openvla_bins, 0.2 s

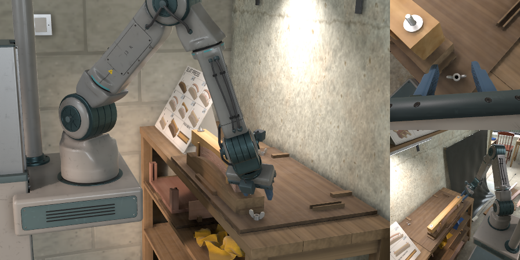R 162 162 1365, 27 56 78, 91 11 -39, 53. Base. Camera 596, 1 -97 -26

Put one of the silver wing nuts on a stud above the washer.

128 139 131 128 128 128 124 128 128 128
